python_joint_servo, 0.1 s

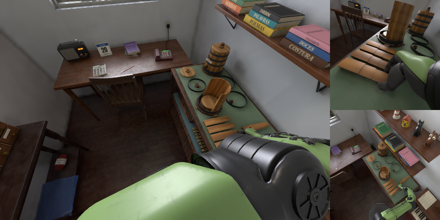R joints -56 63 59 44 83, 136 -559 822, 4 36 -93, 99 -14 -1, 24, tips 16 20 124, 15 74 125, 6 44 73, -10 41 65. Torso joints 798. Base. Camera 114 -29 1540, 50 -22 -84, -41 -91 0
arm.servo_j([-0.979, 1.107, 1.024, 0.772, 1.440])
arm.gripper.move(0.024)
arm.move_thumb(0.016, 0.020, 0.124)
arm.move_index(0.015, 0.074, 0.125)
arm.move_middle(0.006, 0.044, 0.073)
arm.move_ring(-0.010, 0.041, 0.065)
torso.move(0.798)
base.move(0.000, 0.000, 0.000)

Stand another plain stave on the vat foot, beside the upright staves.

arm.servo_j([-0.968, 1.090, 1.038, 0.725, 1.401])
arm.gripper.move(0.025)
arm.move_thumb(0.015, 0.018, 0.124)
arm.move_index(0.014, 0.076, 0.125)
arm.move_middle(0.006, 0.044, 0.074)
arm.move_ring(-0.010, 0.040, 0.066)
